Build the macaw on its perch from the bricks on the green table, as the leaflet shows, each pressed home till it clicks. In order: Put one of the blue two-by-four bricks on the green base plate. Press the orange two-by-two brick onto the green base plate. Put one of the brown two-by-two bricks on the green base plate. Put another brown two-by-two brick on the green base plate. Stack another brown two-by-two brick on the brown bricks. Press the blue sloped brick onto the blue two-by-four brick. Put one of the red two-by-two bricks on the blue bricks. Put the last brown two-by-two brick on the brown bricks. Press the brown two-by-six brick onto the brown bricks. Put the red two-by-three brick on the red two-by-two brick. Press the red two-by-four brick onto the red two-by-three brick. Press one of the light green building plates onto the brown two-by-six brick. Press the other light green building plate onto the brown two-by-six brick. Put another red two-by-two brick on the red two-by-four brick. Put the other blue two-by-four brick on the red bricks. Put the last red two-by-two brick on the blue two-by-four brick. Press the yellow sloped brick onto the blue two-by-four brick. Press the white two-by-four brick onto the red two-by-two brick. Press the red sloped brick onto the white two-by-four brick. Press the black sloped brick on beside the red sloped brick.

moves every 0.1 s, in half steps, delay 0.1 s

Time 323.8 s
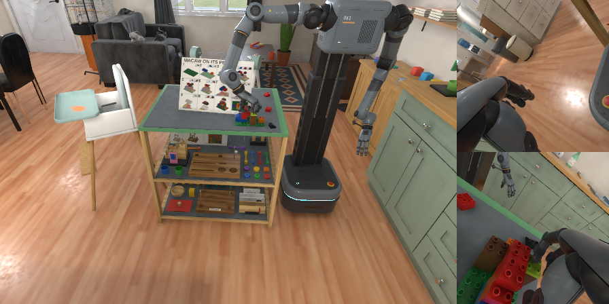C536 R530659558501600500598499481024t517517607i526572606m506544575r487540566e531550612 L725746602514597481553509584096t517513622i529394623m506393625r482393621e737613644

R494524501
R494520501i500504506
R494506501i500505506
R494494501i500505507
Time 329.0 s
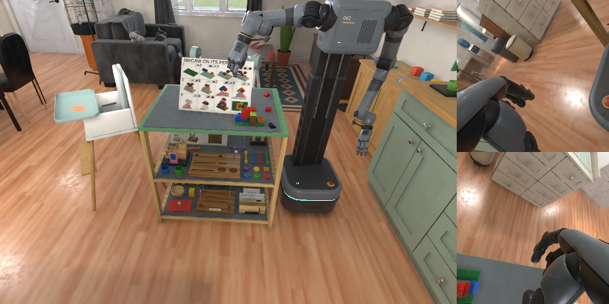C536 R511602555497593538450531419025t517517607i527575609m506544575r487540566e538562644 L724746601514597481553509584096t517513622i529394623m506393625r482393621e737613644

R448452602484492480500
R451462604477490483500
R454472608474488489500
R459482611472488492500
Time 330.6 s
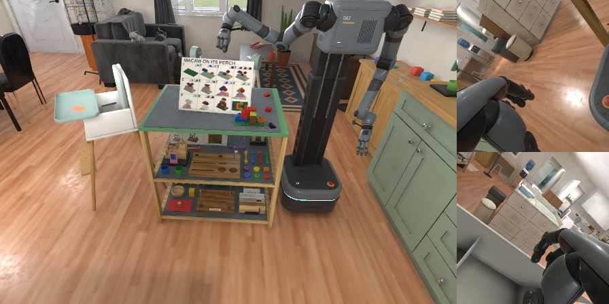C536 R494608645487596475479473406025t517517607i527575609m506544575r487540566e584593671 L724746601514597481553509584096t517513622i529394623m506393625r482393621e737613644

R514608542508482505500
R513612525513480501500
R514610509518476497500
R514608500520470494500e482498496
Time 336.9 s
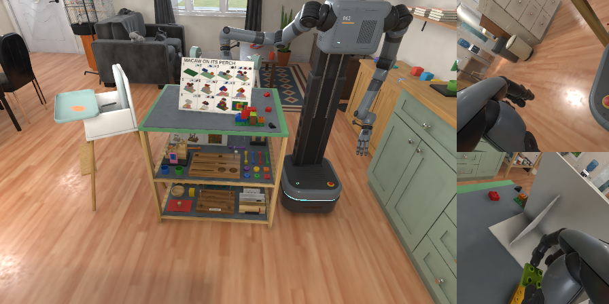C536 R501640662500600500511500401015t518525607i526567609m506545565r487542558e582591672 L724746601514597481553509584096t517513622i529394623m506393625r482393621e737613644

R483408527500532500500
R481410523500534500500
R479410518500536500500
R478412505498538499500
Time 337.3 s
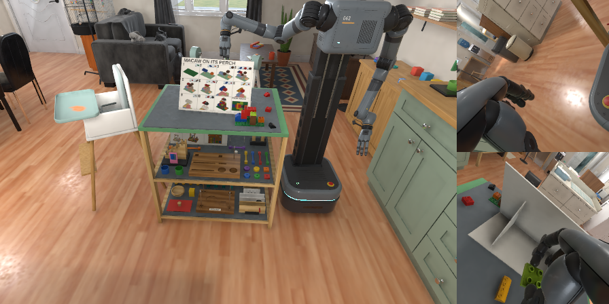C536 R497620667500600501486501401015t518525607i526567609m506545565r487542558e582585676 L724746601514597481553509584096t517513622i529394623m506393625r482393621e737613644

R474416489499538502500
R471428468499540502500e496498500
R469444448500540500500e486522482
R470460431500542500500e484534473
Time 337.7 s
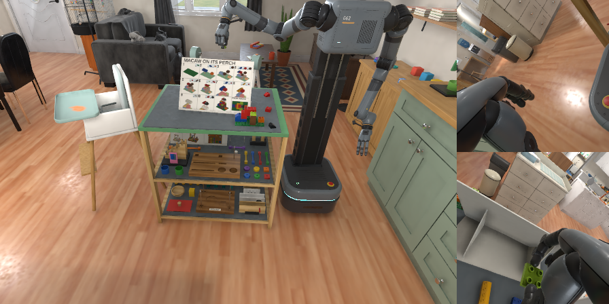C536 R492603663500600500458500409015t518525607i526567609m506545565r487542558e582582678 L725746602514597481553509584096t517513622i529394623m506393625r482393621e737613644

R471476423500542500500
R474486417500542500500
R478490415499542502500
R483490414499544502500
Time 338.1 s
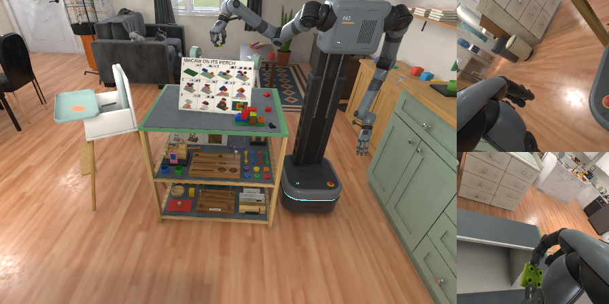C536 R485598646501600500432501426015t518525607i526567609m506545565r487542558e579588673 L724746601514597481553509584096t517513622i529394623m506393625r482393621e737613644

R486492413500544500500
R488494410500542500500
R493494410499542502500
R497494411499542502500
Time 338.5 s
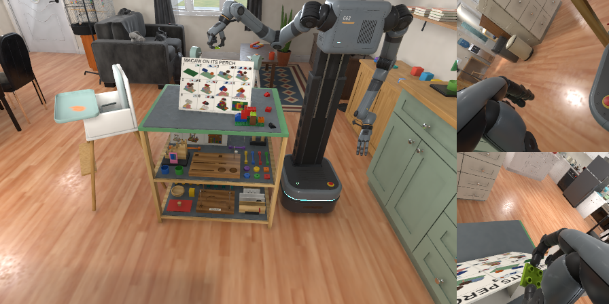C536 R483596627501600500413501451015t518525607i526567608m506545565r487542558e576592669 L724746601514597481553509584096t517513622i529394623m506393625r482393621e737613644

R504498411499542502500
R514504410500540500500
R524516416500538500500e478510475
R533532424500538500500t500504499i500496499e489514476
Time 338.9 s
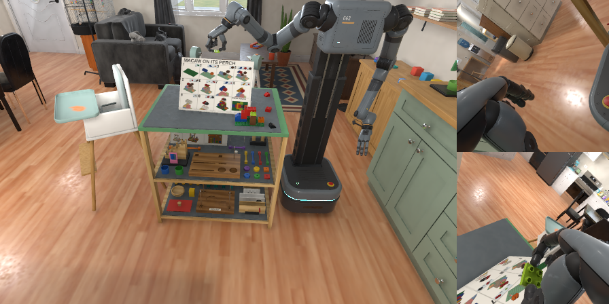C536 R485596608500600500402500480015t518525607i526567608m506545565r487542558e570595662 L724746601514597481553509584096t517513622i529394623m506393625r482393621e737613644

R544544433500536500500e500522474
R551552442500534500500e509528475
R556560452500532500500e518530478
R560566460500530500500e525532483
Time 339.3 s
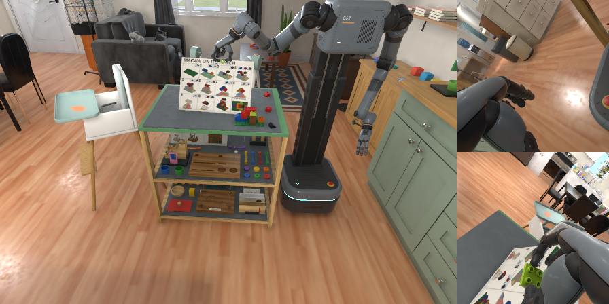C536 R494607595500600500400500507015t517525608i526567609m506545565r487542558e570599657 L724746602514597481553509584096t517513622i529394623m506393625r482393621e737613644

R563570464500526500500e528530485
R563572467500520500500e534526488
R565574468500512500500e540522497
R567576469e543516503
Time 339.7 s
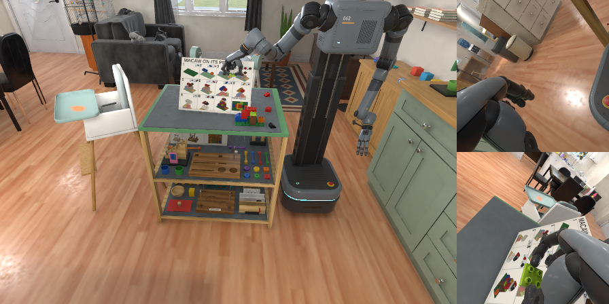C536 R508622587499600500403499525014t517525608i526567609m506545565r487542558e576606654 L725746601514597481553509584096t517513622i529394623m506393625r482393621e737613644

R567578471e543514506
R565576475e542510505
R563572476e538510503
R557566477e532508501
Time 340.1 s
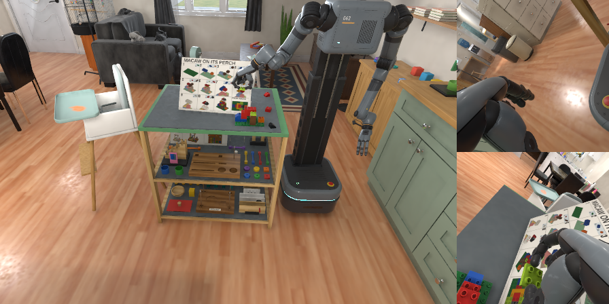C536 R522638581499600500403499525015t517525608i526567609m506545565r487542558e585609655 L725746601514597481553509584096t517513622i529394623m506393625r482393621e737613644

R549558481
R540548485e515502502
R534538488499500497500e502498504
R524526492e501498503
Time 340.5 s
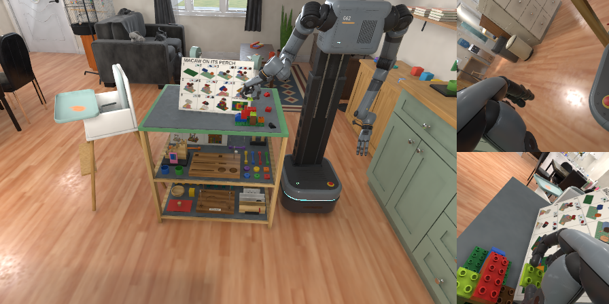C536 R533650577499600500403499525015t517525608i526567609m506545565r487542558e591610655 L724746601514597481553509584096t517513622i529394623m506393625r482393621e737613644

R513516494
R508510495
R504504498
hold
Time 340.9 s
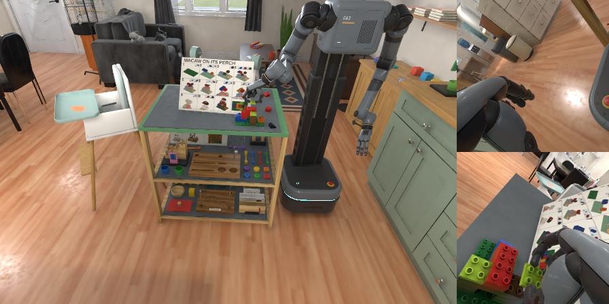C536 R536653576500600500403500525015t517525608i526567609m506545565r487542558e591610655 L724746601514597481553509584096t517513622i529394623m506393625r482393621e737613644

hold
R500502496502498489500
R502504489503496481500
R501506491502496482500
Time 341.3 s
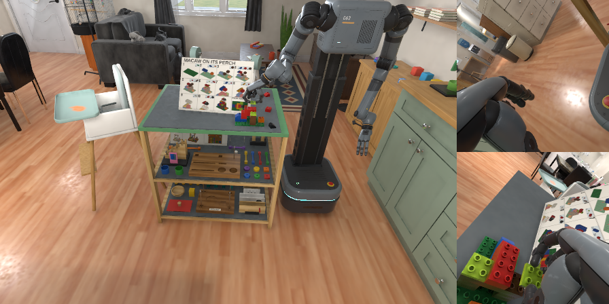C536 R536654575505600501403505524015t517525608i526567609m506545565r487542558e591611654 L724746601514597481553509584096t517513622i529394623m506393625r482393621e737613644

R500508496
R500514500
R500518500
R501520498
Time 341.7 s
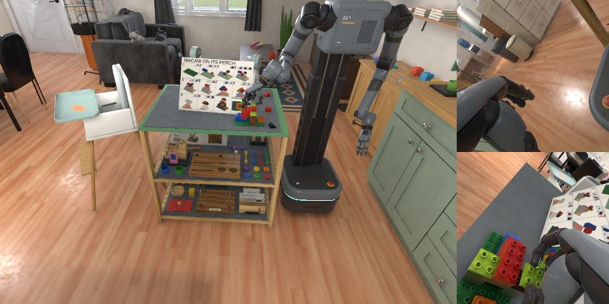C536 R536656574511599501403511523015t517525608i526567609m506545565r487542558e590612652 L724746601514597481553509584096t517513622i529394623m506393625r482393621e737613644

R500520496
R500520496
R500518496
R499512497
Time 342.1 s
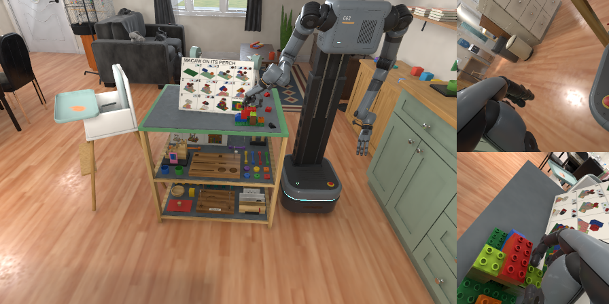C536 R536660574511599502403510523014t517525608i526567609m506545565r487542558e591612651 L724746601514597481553509584096t517513622i529394623m506393625r482393621e737613644

hold
R496506500
R494506499
R498504499
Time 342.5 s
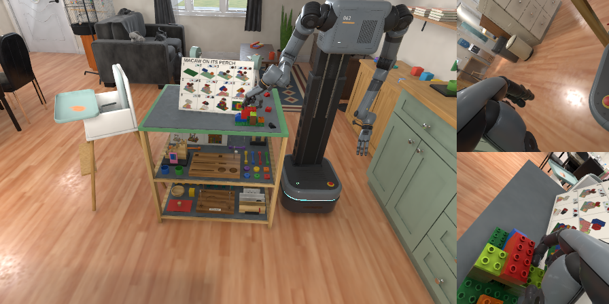C536 R536661574511599501403510523014t516525608i526566608m506545565r487542558e591612651 L725746602514597481553509584096t517513622i529394623m506393625r482393621e737613644

R504506500e496498502
R501506498
R497506498501500498500
R497508501
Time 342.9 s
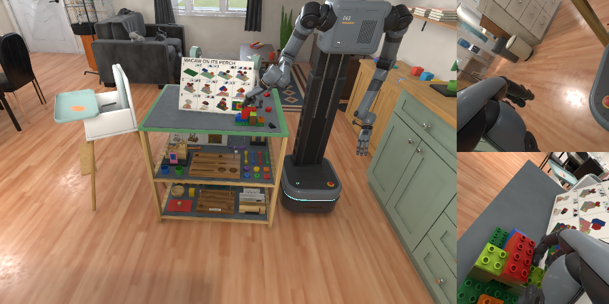C536 R536661573511599501403510523014t516525607i526566608m506545565r487542558e590612651 L724746601514597481553509584096t517513622i529394623m506393625r482393621e737613644

R499512502
R499508502
R499504502
hold
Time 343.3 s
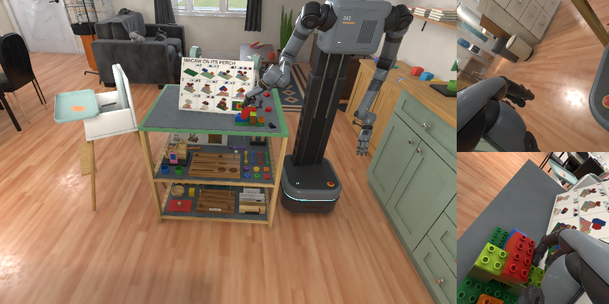C536 R536661574511599501403511523014t517525607i526566608m506545565r487542558e590612651 L725746602514597481553509584096t517513622i529394623m506393625r482393621e737613644

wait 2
Rt501502500i500498500
Rt499500500i500499500
R500504500t500499500i500501500
Rt500498500i500502500
Rt500497500i500503500
Rt500496501i500503500
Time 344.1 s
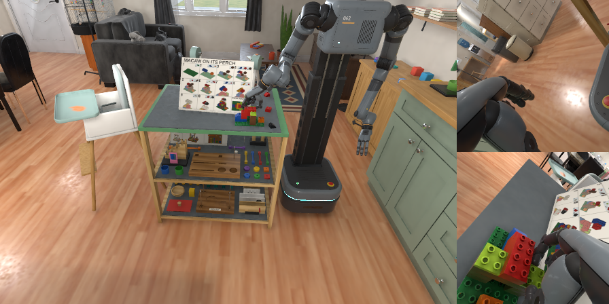C536 R536661574511599502403511523016t516524607i526567608m506545565r487542558e590612651 L724746601514597481553509584096t517513622i529394623m506393625r482393621e737613644

Rt500494500i500506500m500499504r500499503
Rt501496500m500500506r500499505
Ri501504501m500500506r500499505
Rm500500505r500499505
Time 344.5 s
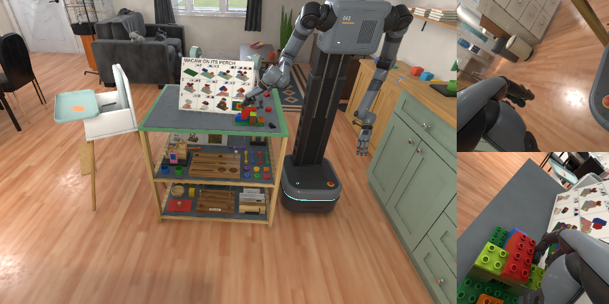C536 R536662574511599502403511523024t517518608i526573608m506544568r487541560e590612651 L724746601514597481553509584096t517513622i529394623m506393625r482393621e737613644

Rm500499504r500499504
hold
R500492500m500500502r500500502
R504480500
